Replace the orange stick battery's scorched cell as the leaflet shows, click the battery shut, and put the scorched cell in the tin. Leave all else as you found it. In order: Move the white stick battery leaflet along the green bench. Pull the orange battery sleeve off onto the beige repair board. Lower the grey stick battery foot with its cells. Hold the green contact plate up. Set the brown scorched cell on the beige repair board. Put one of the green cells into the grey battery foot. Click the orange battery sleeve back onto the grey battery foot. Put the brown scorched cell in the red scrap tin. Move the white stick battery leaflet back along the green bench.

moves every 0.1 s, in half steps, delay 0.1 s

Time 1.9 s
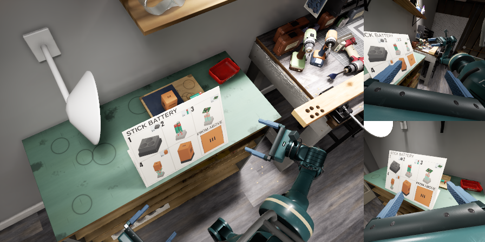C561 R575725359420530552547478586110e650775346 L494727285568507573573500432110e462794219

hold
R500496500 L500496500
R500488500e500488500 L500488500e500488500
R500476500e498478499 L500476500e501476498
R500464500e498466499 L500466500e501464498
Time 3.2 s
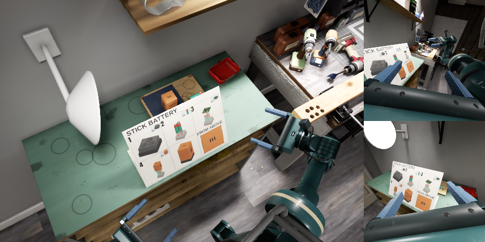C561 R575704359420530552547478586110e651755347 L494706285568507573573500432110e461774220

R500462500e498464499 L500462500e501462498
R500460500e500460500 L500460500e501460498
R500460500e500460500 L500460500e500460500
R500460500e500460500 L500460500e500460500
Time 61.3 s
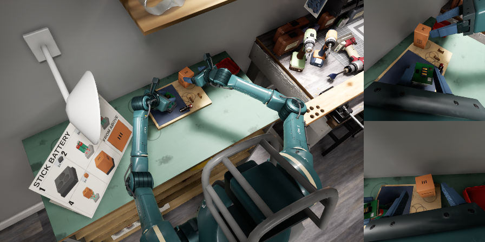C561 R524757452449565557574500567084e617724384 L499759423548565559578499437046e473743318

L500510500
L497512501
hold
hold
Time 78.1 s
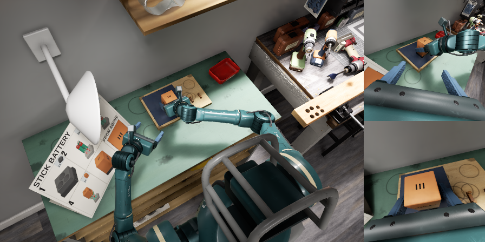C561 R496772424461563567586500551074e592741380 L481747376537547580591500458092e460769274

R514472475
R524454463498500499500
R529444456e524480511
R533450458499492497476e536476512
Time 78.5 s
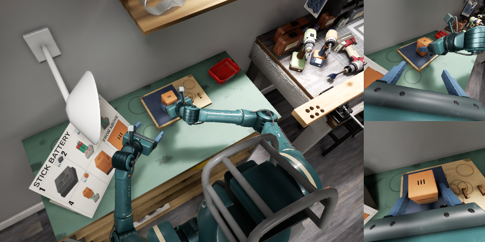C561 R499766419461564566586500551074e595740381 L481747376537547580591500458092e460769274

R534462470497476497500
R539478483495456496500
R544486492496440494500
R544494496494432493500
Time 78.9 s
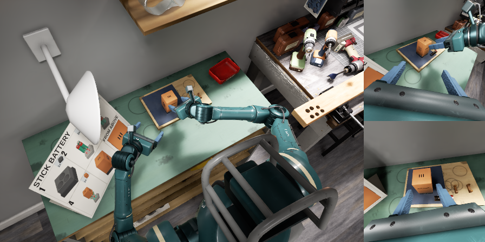C561 R507758412451566557575499566055e608734383 L481747376537547580591500458092e460769274

R542500500494430495500
R537504506495432496490e559456492
R531508514498438495500e532466497
R526514521500440496500
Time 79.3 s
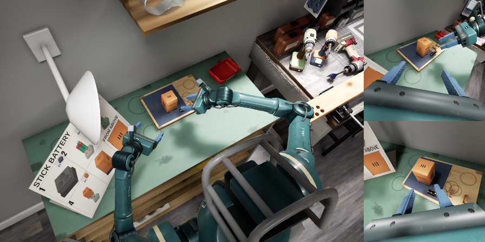C561 R516758412433570524533500594045e625725381 L481747376537547580591500458092e460769274

R521522525500438496500
R519526526500436496500
R519526526500436496500
R519526526501440494500
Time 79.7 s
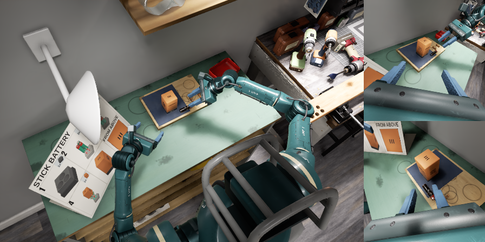C561 R521762417432573491487500599040e622724382 L481747376537547580591500458092e460769274

R514520522502452496500
R510516516501466498500
R507508508501482498500
hold
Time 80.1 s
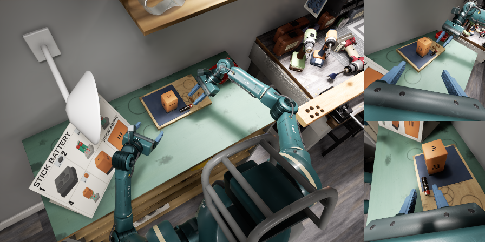C561 R524767422441574467452500588040e608725386 L481747376537547580591500458092e460769274

hold
hold
hold
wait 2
R487514494500500500496
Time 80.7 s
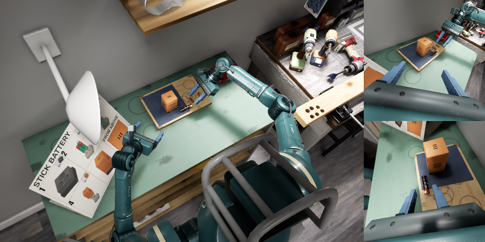C561 R524767422442574466450500587040e607725386 L481747376537547580591500458092e460769274

R473530487
R468538483
R468536483502502501500
R475532486
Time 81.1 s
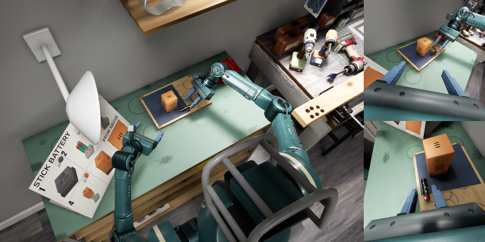C561 R519773419442574466450500587036e605727385 L481747376537547580591500458092e460769274

R483528490
R487526494500500500497
R493524497
R496514498
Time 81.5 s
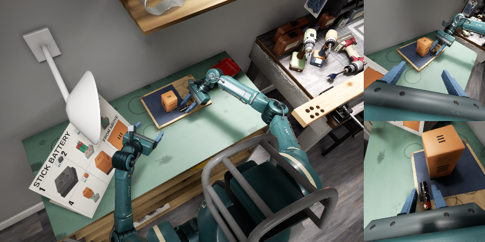C561 R515779417442574467450500587033e602731385 L481747376537547580591500458092e460769274

hold
R500500500
R500500500500500500467
hold
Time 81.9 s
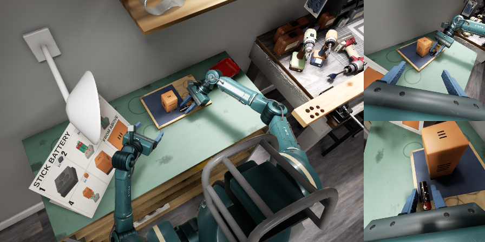C561 R515781417442574467450500587029e602731384 L481747376537547580591500458092e460769274

hold
hold
hold
hold
R500470500 L484498477503498499464
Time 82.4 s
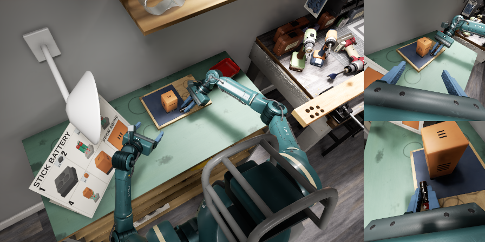C561 R515781417442574467450500587017e602731384 L481747376537547580591500458092e460769274

R500438500 L468498450505498498500
R501416498 L453498425508496497500e493510415
R501408498 L445498410511496496500e500508396
R502402501 L441498404511496496500e504502387
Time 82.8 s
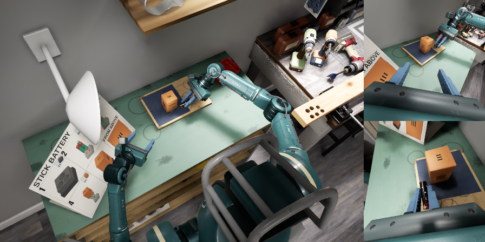C561 R515767417442575467451500587017e604727386 L473746363536543583592500460066e458771263

R506406505500502500500 L440498401511496496500e512496389
R519428520500518500500 L438496401511496496500e523494394
R536452537499536502500 L437496402511496496500e533492405
R553478553499550502500 L435498403511496496500e540494419
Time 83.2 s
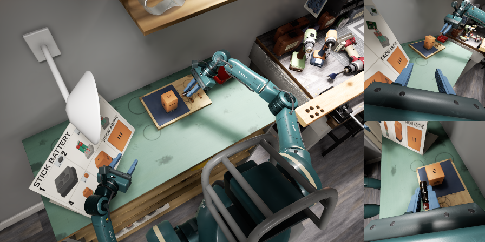C561 R518749420439575473459500591017e607719387 L459746341534535587593500464056e461770238

R561496564499558502500 L434500405511496494500
R564504567499560502500 L431502411507496485500
R567504569500562500500 L429502416500498476500
R570504568500564500500 L427502420496498470500
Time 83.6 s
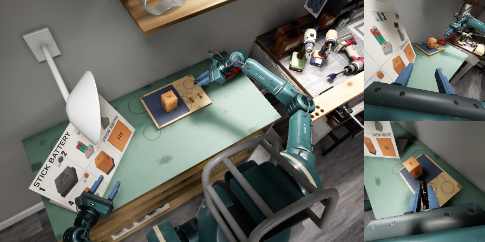C561 R531748434433574501502500600017e622717384 L445746321534527590594495466056e469769223

R570504568500562500500 L427504424495498467500
R571506566500562500500 L426504426495498464500
R573506567500562500500 L422504426495500463500
R573504567500562500500 L422506431495500464500
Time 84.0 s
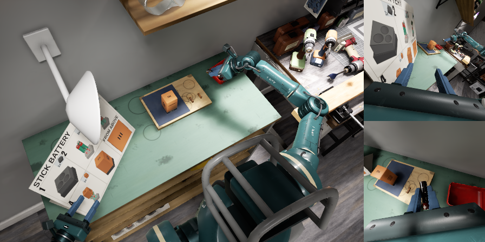C561 R547749449441574532548500587017e632715380 L428747304539521590590470468056e467765218

R575504566500564500500 L419506438494498466500
R576504564500562500500 L412508461498498477500
R573504561500560500500 L409510486499500488500
R560504550500550500500e493492506 L422510501
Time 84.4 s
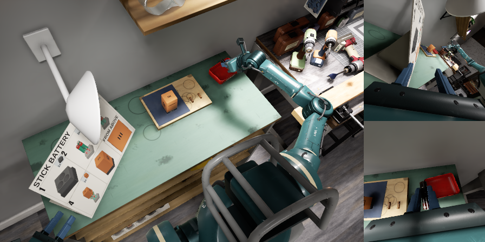C561 R564750464463574556583500556017e635714378 L410748293542515589582451469056e457758217

R545502536500536500500 L440508505
R525500518500520500500 L467506505
R506500505
L500500500500498500500
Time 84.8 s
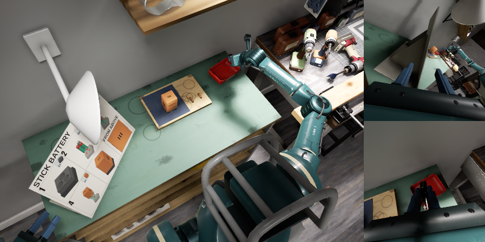C561 R572750471476574563594500535017e634713379 L399750294543515589581450469056e447753222

L500500500
hold
hold
R497524507 L508500521498500499478
R494548517 L516500543498498499472
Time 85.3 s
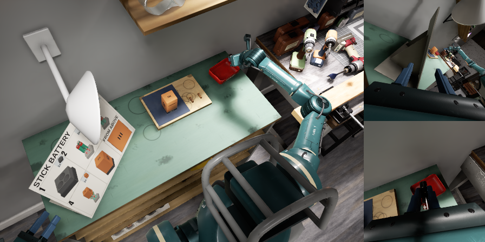C561 R572750471476574562594500535017e634713379 L399750294542515590581450470056e447753222

R493562525 L518502552
R491564524 L519502553e505516522
R491564524 L519500553
R491566524 L518500552
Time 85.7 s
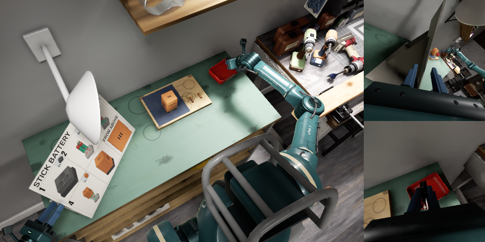C561 R570762475476575562593500536017e629717381 L403750304541515590581450471029e448756225

R492564523 L516502547
R493560519 L515500540500500500472
R495552511 L510498522
R497544507 L502500505
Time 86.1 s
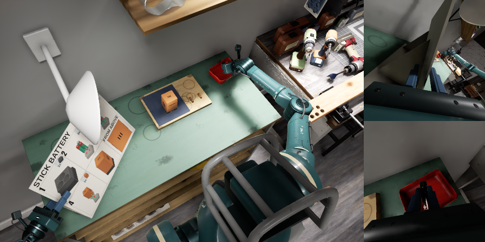C561 R568777480476575562593500536017e621723383 L407750315542515590581450471026e448758229

R498532504
R500520500
R500510500
hold
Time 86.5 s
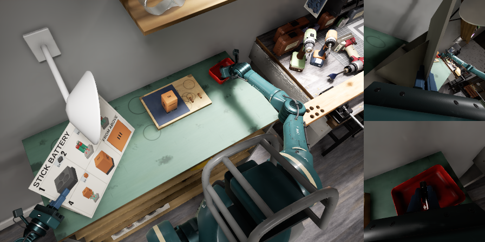C561 R568784481476574563593500536017e617726383 L407749316542515590581450470003e448758230

hold
hold
R500500500500500500513 L504482502500504500500
L510462502500512500500
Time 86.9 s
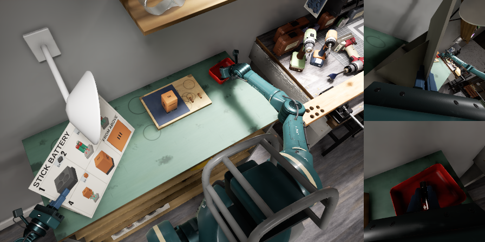C561 R568785481476574562593500536017e617727383 L407749316542515589581450470003e448758230

L524462500500522500500
L537478497504530500500
L546490495505534498500
R501496498 L549496494503536497500
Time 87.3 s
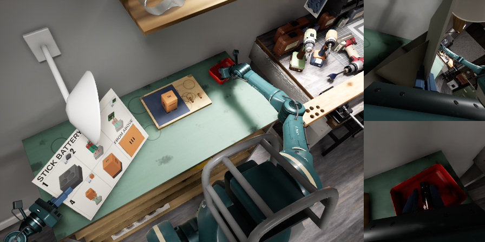C561 R568785481476574562593500535030e617727383 L414743315559516579574450455003e443753231

R503478493 L549498494503536499500
R506460487 L547496498503536499500e480482510
R507448481 L550496501503534497500e478476505
R510444474502500501534 L553498509503530497500e484482506
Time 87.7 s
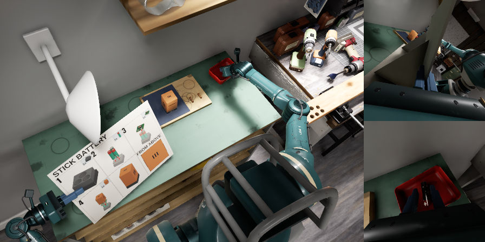C561 R569779479476574563594500535030e621725383 L425743315579516559558449436003e439750235

R516448457505500503500 L565500530503518499500
R522458438507500503500 L580500551501508498500
R527466427511500505500 L589498561502506496500
R529470423511500505500 L586498566502506496500
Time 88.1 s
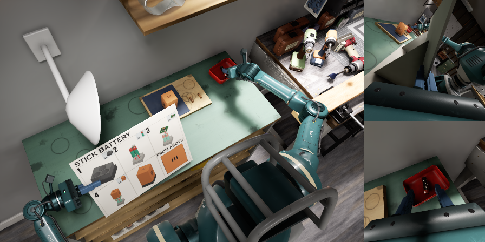C561 R573768468475571566594500535057e634720378 L441744323586517548549450429003e437750237

R528474420511500505500 L583498567502506496500
R527474422511500505500 L584498570502506496500
R523478436509498504500 L587498569502506496500
R517484455507498503500 L582500567503504497500
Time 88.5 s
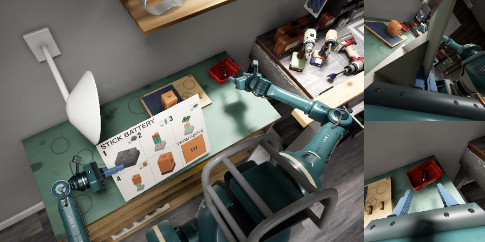C561 R579762451473564572594500535064e651715367 L460743337588517544546450427003e440755246

R506492477 L568504558502504496500
L551508546
R500500500 L538512537e522520534
L526514530
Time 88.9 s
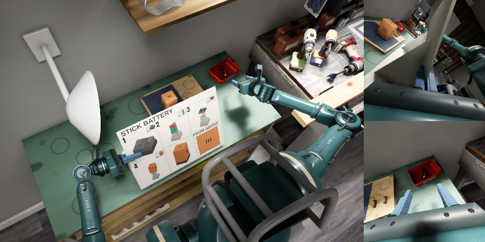C561 R580760447472562574593500535064e655712362 L473745349590517541544450426003e442759256

L514510518
hold
hold
hold
L500496500503500495500
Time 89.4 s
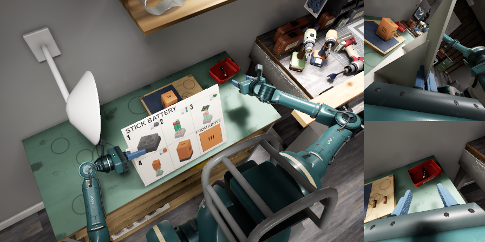C561 R581760447472562574593500536064e656712362 L476747352589517541544450426003e445761260

L500498500
L501502498
L501506498
L503506499503502497500
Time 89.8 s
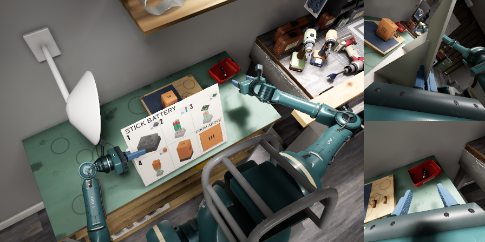C561 R581760447472562574593500536064e655712362 L476747352590515542543449425003e445761260

L503508499504502495500
L503508499
L501508498
L501508498502500496500
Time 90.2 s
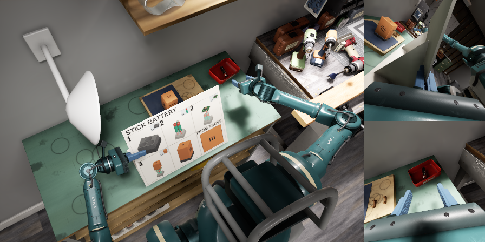C561 R581760447472562573593500536064e655712362 L476749352590514541542450424003e446762259

L500498500
hold
hold
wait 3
L500500500500500500527
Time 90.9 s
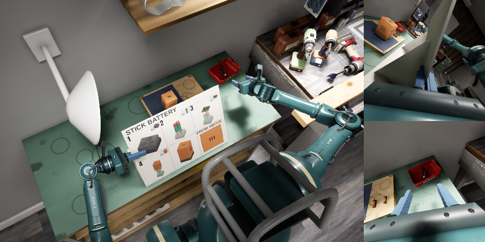C561 R581760447472562573593500536064e655712362 L476749352590514541542450424003e446762259

hold
hold
hold
hold
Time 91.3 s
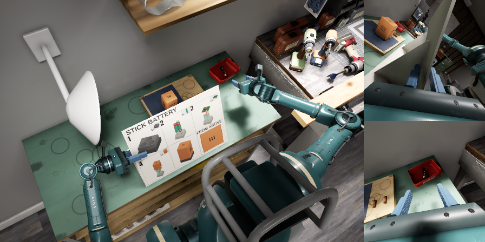C561 R581760447472562574593500536064e655712362 L476749352590514541542450424030e446762259

hold
L488500492500500500506
L465500480
L444498465
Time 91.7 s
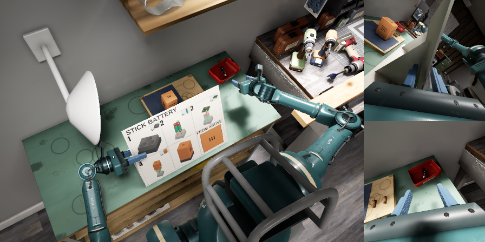C561 R581760447472562573593500536064e655712362 L474749351590514541542450424036e446762259

L431496455
L438496453501496507534
L457494460506492516500
L476490467510490522500
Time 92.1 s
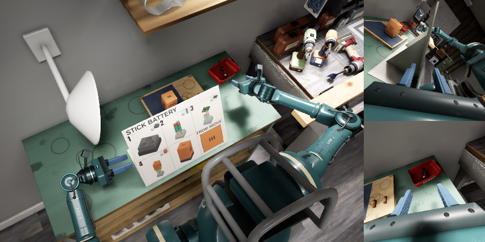C561 R581760447472562573593500536064e655712362 L461748341588517543546452425049e442758251

L486488469514488526500
L491488472515488529500
L494488471514486531500
L494486471514486531500
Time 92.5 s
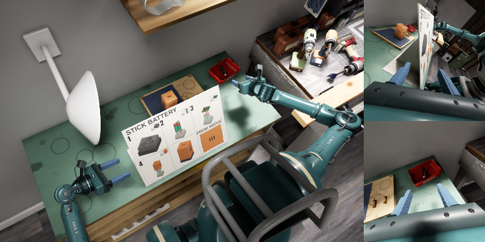C561 R581760447472562573593500536064e656712362 L458746334579530554561471426070e440754240

L494484471513488528500
L493486472512488526500
L494488475513488524500
L496492480509492518500
